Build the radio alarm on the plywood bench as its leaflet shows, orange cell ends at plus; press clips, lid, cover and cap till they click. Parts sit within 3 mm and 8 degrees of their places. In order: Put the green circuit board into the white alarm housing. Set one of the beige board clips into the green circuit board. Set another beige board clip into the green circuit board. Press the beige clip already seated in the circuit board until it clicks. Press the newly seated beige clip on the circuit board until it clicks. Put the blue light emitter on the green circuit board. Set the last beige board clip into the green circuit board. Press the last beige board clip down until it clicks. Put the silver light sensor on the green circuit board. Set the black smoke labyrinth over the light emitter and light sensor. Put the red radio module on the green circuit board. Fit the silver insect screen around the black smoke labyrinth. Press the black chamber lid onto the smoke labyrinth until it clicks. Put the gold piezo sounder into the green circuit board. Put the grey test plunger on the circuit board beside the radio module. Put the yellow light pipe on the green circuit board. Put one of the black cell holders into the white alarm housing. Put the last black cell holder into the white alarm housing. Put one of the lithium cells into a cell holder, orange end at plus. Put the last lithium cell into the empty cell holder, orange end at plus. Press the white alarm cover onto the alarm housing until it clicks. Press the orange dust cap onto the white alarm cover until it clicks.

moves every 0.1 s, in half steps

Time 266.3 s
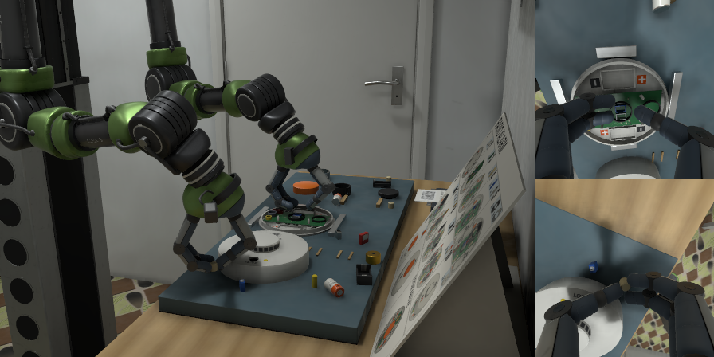C517 R477595453495600496401495486002t500490629i512511630m488506629e393545503 L515597521506600497589494454022t500520629i512481631m488480631e440545597

R574456612500462503500 L590486607501472506500t500497499i500502499m500503499
R580474624500460503500 L597492614501470506500t500498500i500502500m500503500
R583486626499458502500 L601496619501470506500t500498500i500502500m500502500
R584498629500458503500 L601498619501470506500t500497498i500503499m500502499
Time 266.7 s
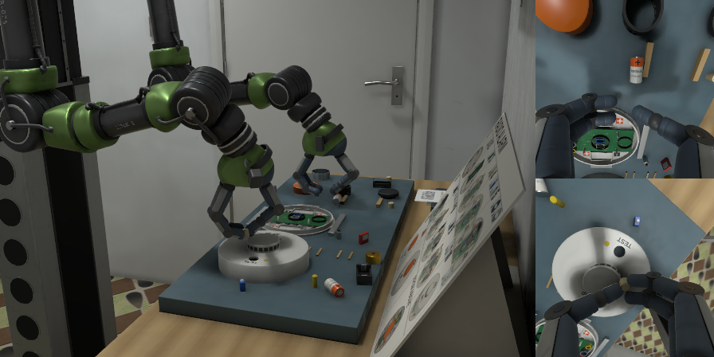C517 R489590470495600494406493466002t500490629i512511630m488506629e397546500 L529596537503600498595497468017t500518629i512483630m488483630e443545597

R582504628499456502500 L601500619501470506500t500500501i500501500m500501500
R582512628500456503500 L601502619501470506500t500501501
R582518628499456502500 L600504621501470506500m500500501
R583522626499458502500 L600506621501470506500
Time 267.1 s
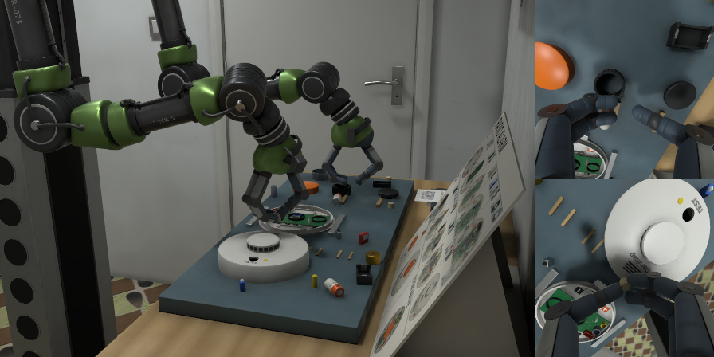C517 R501591487494600492415491448002t500490629i512511630m488506629e406545498 L543596553499600498598500481016t500517630i512484630m488484630e450544596

R580526621500458500500 L601508619501470506500
R569528606502464501500 L601510619499470504500
R554528582502472501500 L596512616499470504500
R532520551 L582514601500474503500
